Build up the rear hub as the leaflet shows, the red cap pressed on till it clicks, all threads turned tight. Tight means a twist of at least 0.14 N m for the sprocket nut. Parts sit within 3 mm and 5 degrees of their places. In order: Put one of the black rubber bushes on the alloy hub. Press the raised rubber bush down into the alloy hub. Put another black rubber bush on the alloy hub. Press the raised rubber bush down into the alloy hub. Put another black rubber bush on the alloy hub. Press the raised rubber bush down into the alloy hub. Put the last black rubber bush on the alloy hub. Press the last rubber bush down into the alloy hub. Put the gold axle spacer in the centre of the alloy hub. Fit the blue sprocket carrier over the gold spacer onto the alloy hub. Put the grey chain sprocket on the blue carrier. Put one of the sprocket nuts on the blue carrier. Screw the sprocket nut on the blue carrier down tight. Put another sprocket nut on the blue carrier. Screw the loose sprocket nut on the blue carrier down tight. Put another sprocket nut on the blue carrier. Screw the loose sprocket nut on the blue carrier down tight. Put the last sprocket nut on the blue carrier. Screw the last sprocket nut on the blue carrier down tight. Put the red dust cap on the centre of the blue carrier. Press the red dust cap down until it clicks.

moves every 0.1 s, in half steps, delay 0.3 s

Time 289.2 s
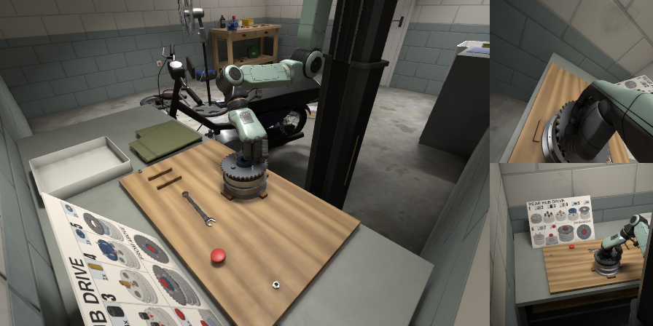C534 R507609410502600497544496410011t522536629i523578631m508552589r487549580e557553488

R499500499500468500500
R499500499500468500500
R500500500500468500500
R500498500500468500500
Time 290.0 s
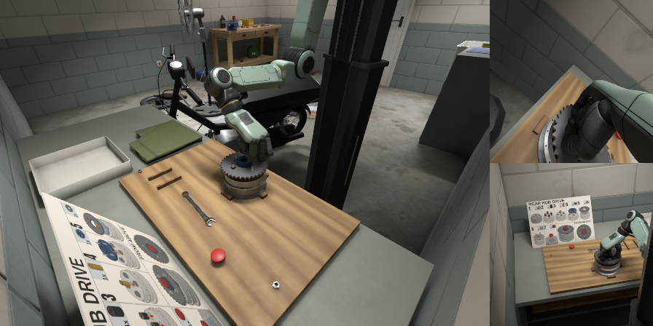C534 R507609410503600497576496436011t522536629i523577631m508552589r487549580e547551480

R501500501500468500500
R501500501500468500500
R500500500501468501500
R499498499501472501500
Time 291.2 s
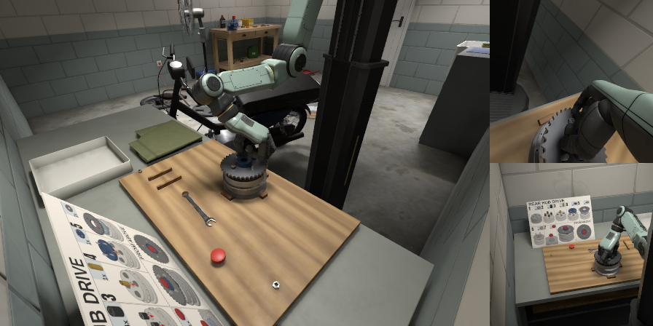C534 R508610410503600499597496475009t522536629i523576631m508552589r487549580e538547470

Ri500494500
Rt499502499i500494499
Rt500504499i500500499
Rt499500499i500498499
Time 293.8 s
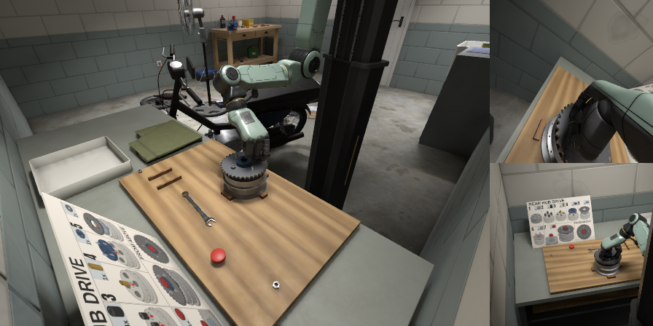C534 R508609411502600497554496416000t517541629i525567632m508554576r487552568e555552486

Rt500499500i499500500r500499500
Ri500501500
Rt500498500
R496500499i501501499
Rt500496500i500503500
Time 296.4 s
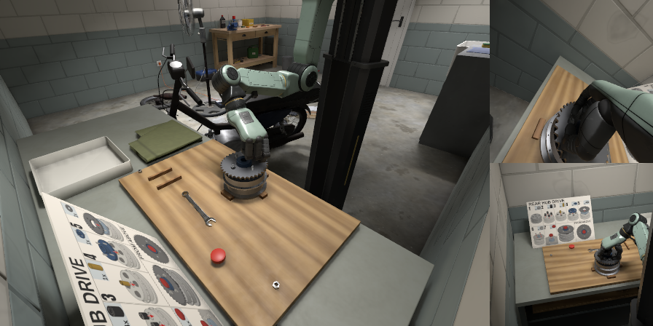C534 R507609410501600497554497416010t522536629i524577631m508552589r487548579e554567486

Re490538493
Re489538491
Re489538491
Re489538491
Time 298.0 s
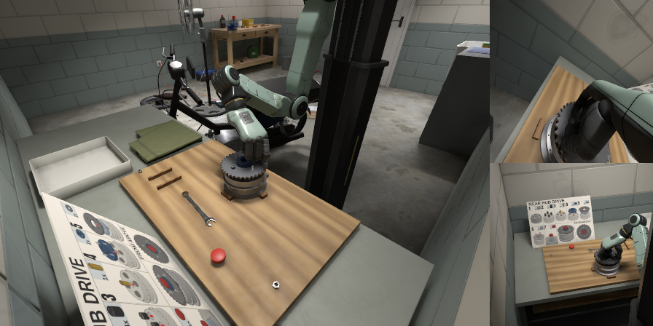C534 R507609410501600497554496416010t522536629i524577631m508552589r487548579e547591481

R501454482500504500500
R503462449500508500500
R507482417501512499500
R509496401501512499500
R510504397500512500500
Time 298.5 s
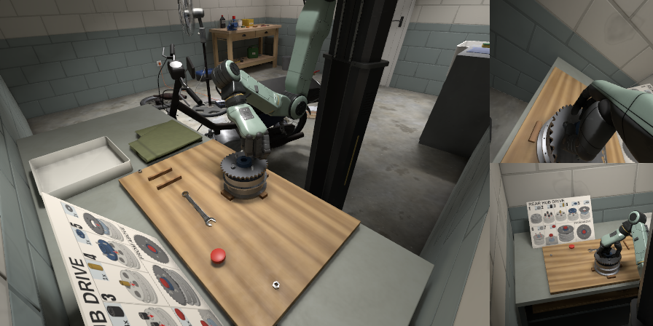C534 R507603407501600497551497414011t522536629i524578631m508552589r487548579e544590477

R510510400499512501500
R509514401499512501500
R510518400497512500500
R510522400497512500500
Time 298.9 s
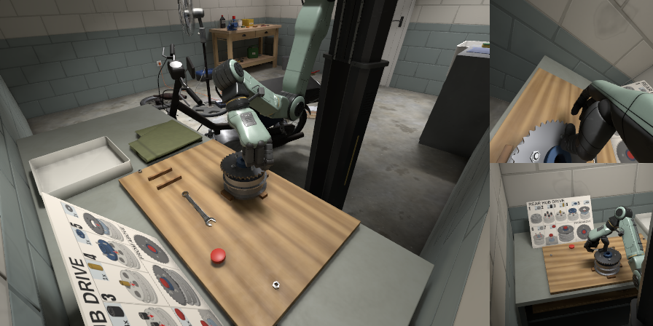C534 R509603386502600498543498410011t522536629i524578631m508552589r487548579e541587466

R509524401499510501500
R509524401499508501500
R507526402499508501500
R509530404497508503500
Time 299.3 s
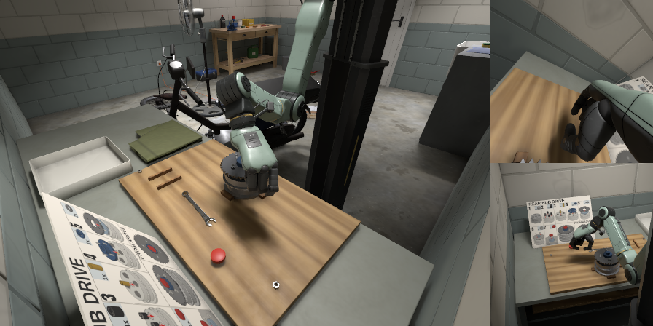C534 R511607364502600499536498407011t522536629i524578631m508552589r487548579e539582455

R509534404497508503500
R509536407499506501500
R507538414499506501500
R506540421499504501500
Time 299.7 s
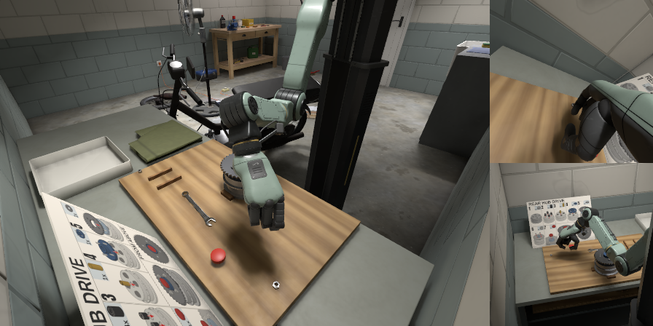C534 R513613342501600499530499405011t522536629i524578631m508552589r487548579e537575442

R506542438499502501500
R503542455
R501532476
hold
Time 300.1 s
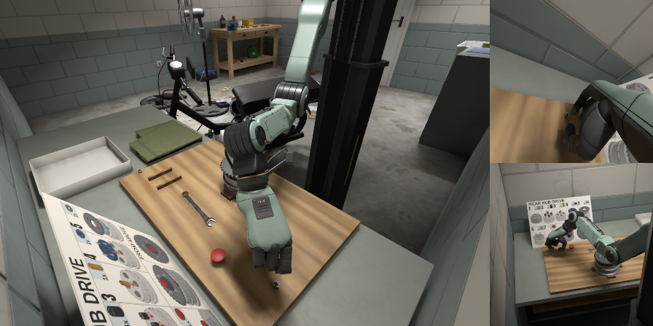C534 R514621324501600500527500404011t522536629i524578631m508552589r487548579e535565429

hold
hold
hold
R503518494
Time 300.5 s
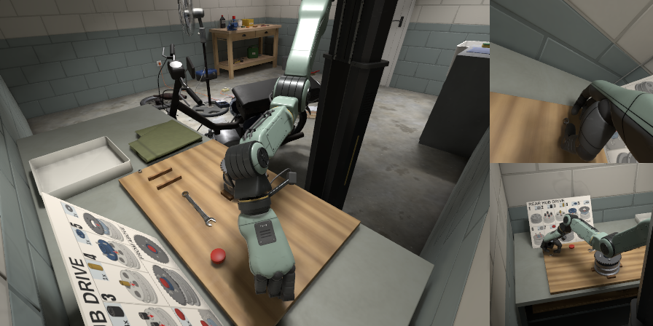C534 R515626319500600500527500404011t522536629i524578631m508552589r487548579e535562426

R507532490
R507532493
R501526499
hold
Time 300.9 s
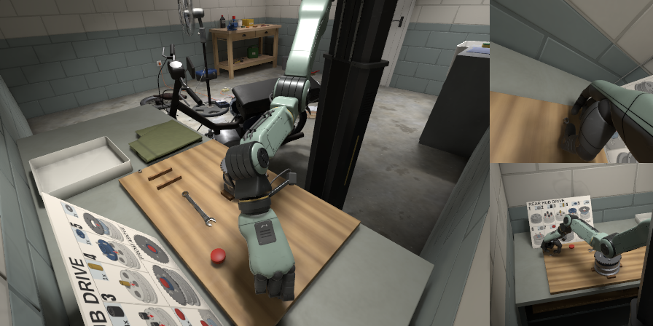C534 R515629319500600500527500404011t522536629i524578631m508552589r487548579e535561425

R500506503
hold
hold
R500506503501500501500t501501500i500499501
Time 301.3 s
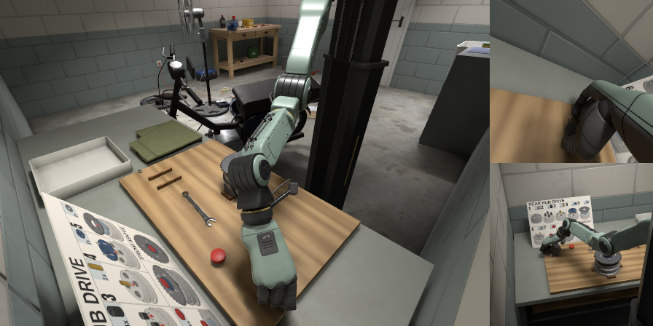C534 R516632318500600499527499404011t522536628i524578630m508552589r487548579e535560424

Rt500505500i500496501
hold
Ri500496501
Ri500496501
Ri500496501
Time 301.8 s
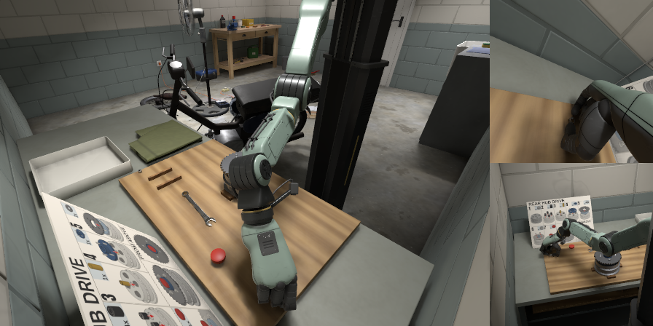C534 R516632318500600499527499404007t522538628i524575630m508552589r487548579e535560424

Rt500501500i500496501
Rt500503500i500496500
Rt500499500i500500501
R499508504t501503498i501498499m500500499r500500499
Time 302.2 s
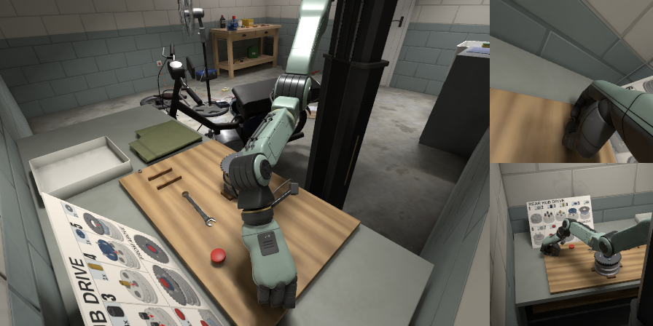C534 R516632318500600499527499404002t522541629i524571630m508552589r487548579e535560424

Rt501507496i501494497m500500496r500500497
Rt501510496i501492496r500500496
R500504503t501508496i501492496m500500496
R499498501t501509496i501491496m500500496r500500497
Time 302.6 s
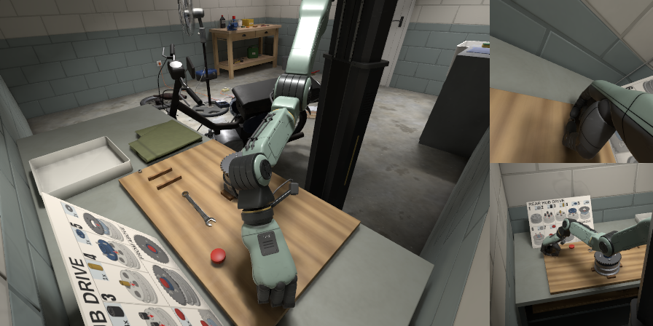C534 R516632318500600499527499404001t522541628i525569630m508552589r487548579e535560424

R499490501i502491496m500500496r500500497
R499484501m500500496r500500497
R499478504500502500500m500500496r500501497
R499470516500506500500m500500496r500501497
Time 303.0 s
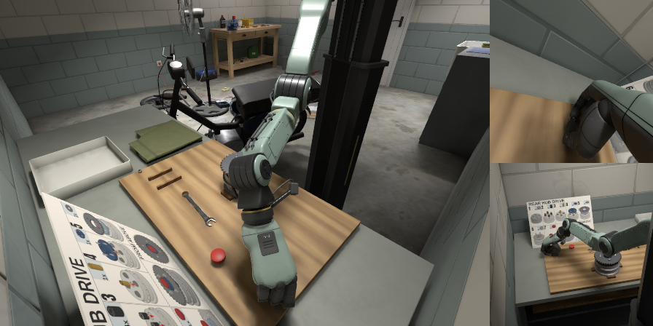C534 R516632318500600500527500404000t522542628i524569630m508553583r487548574e535561424

R496460530499510499500
R493458541499514499500m500501497r500501497
R491460554500516500500
R491464562500516500500
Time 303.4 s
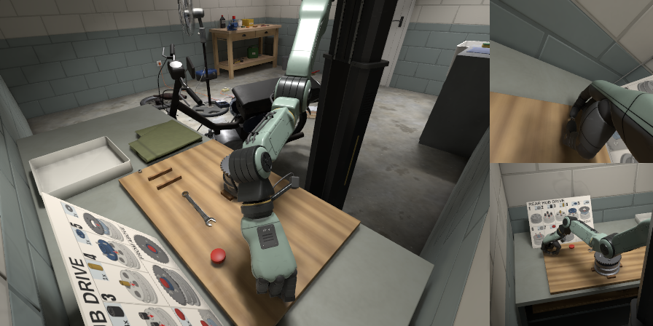C534 R515626320500600499524499403000t522542628i525569630m508553578r487549570e537566430

R491466568499518499500i501491495r500502499
R489466576500520497500
R486464588501522499500
R486464596500522500500
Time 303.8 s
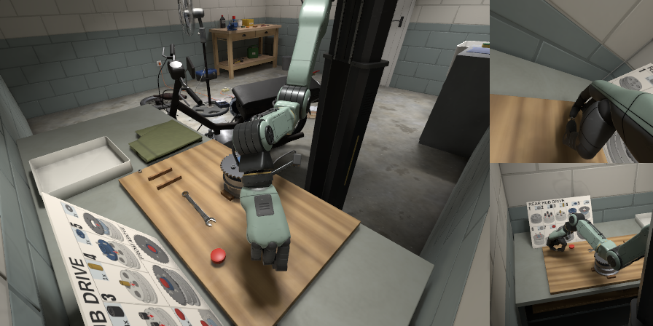C534 R514617332500600498512498401000t522542628i525569630m508554576r487550568e541576442

R486466602499524499500
R486470605499524499500
R483472605500524500500
R484476606501526499500
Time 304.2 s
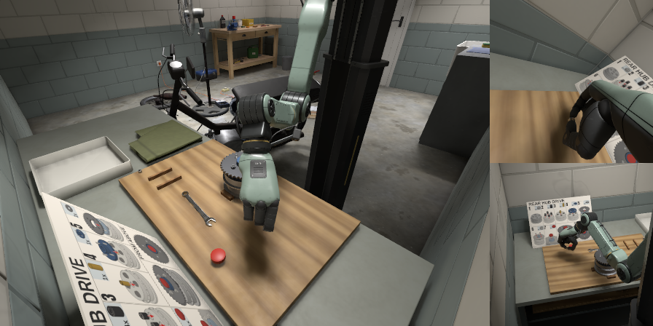C534 R511609352500600496495496400000t522542628i524569630m508554576r487552567e545585458

R484482606501526499500
R484488606500524500500
R486496602500522500500
R489514579500520500500
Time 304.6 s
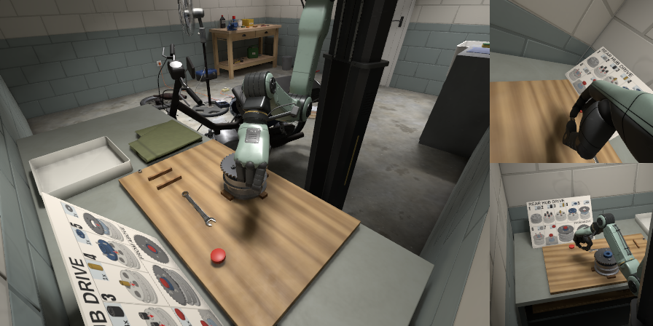C534 R507603375500600494476494403000t522542628i524569630m508554576r487552567e551590474

R491524554501514501500
R496518524503508500500
hold
R500502500
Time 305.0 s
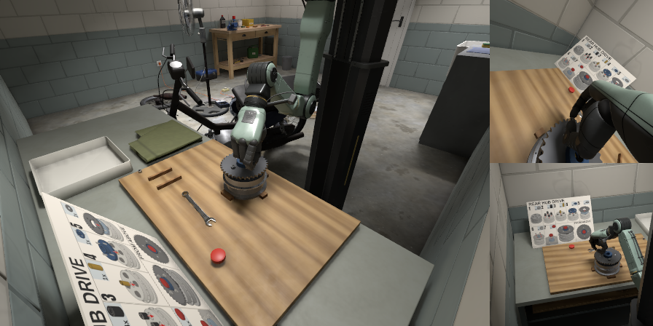C534 R505604394498600492461492408000t522542628i524569630m508554576r487552567e559593488

hold
R500502500
R500506500
R501512499497500500500
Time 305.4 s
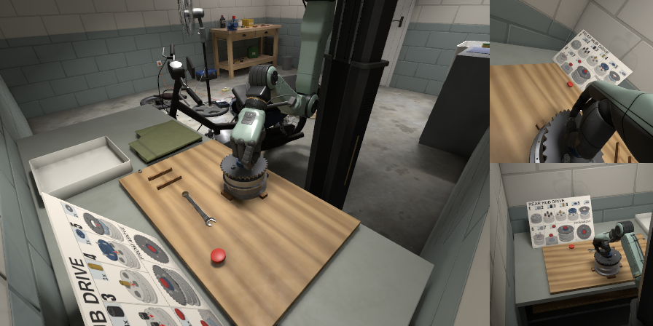C534 R504606396498600493459493409000t522542628i524569630m508554576r487552567e560593488

R503516500
R501516501499502499500
R500508500500514500500
R500502500500526500500
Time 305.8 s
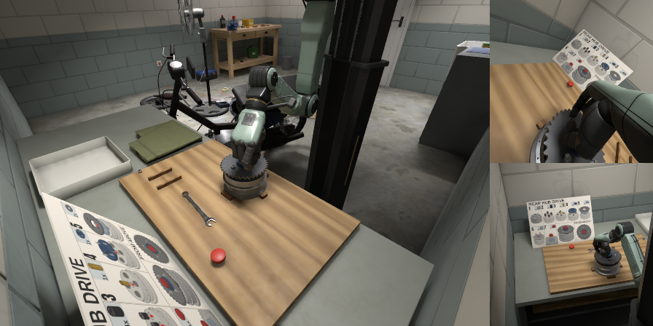C534 R505607396498600492459493409000t522542628i524569630m508554576r487552567e561593490

R500502500500532500500
R501502501500532500500
R501502501500532500500
R500502500500532500500
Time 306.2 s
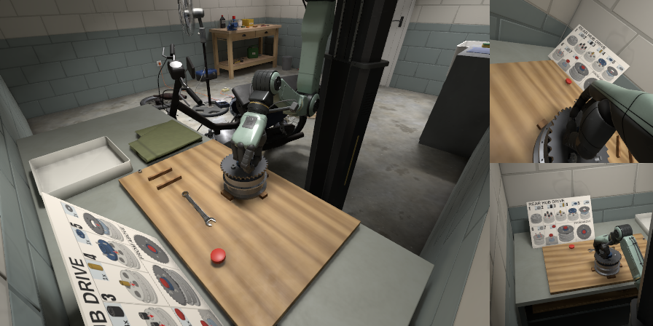C534 R505609396498600492447492416000t522542628i524569630m508554576r487552567e562593491

R500502500500532500500
R501502501500528500500
R500500500500516500500
hold
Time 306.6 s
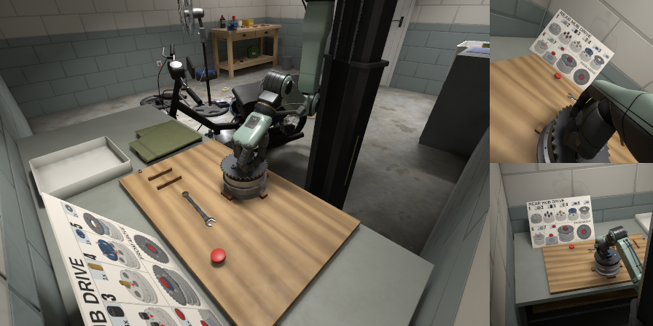C534 R505609396496600493428492431000t522542628i524569630m508554576r487552567e563593491

hold
Rt501506498i501493497
Rt500502499i500498499
Rt500499500i500501500
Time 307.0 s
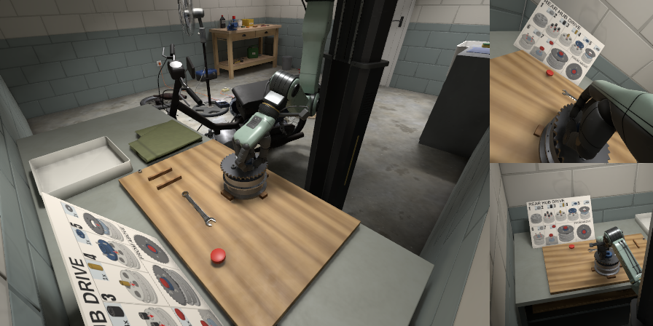C534 R505609396495600493421492439000t522542628i524569630m508554576r487552567e563593491

R500502500
Rt500499500i500501500
Rt500499500i500501500
Rt500496500i499504500
Rt500495500i499505500
Rm500500501r500499501
Rt501499500m500499506r500498506
Ri500501500m500498509
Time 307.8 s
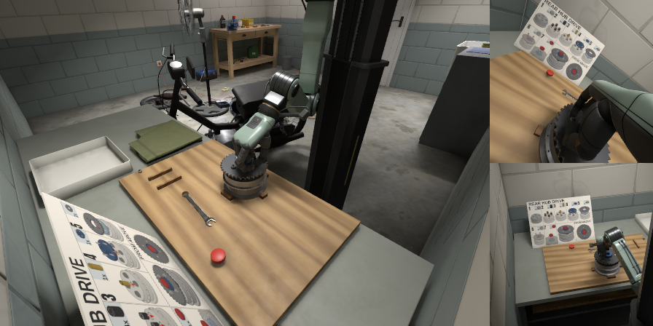C534 R505609396495600493421492439006t521539628i524572630m508554576r487552567e563593491

R499498501504502499500m500498509r500499506
R499496501507502499500t500500501m500500507r500499506
R500498500m500501505r500499506
Rr500499504
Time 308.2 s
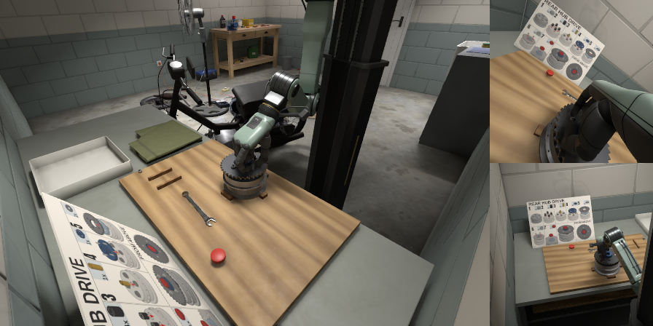C534 R505609396496600494421493439008t522537628i524576630m508552583r487550573e562593490

hold
hold
R489502500
R480504500
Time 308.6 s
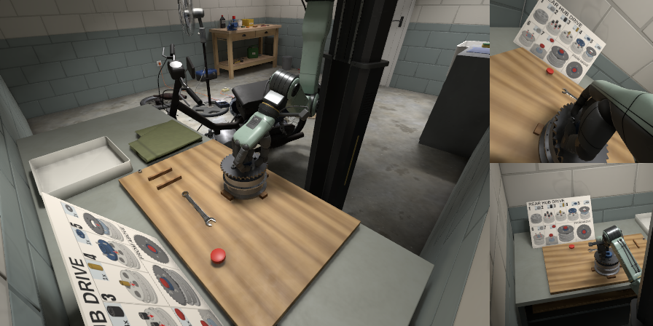C534 R505609397496600497421495439009t522536629i524576630m508552589r487549579e562593489

R493504490
R507500479
R507500467t501502499
R504500465
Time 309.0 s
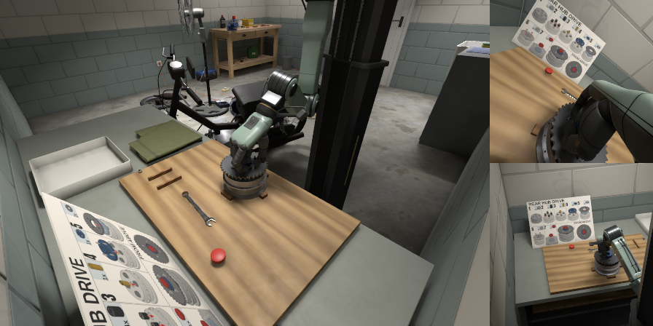C534 R502609397496600497421495439010t522535629i524576630m508552589r487548579e561593488

R525500497t501503498
R548500537t500503499
R530500541t500501500
R497498523
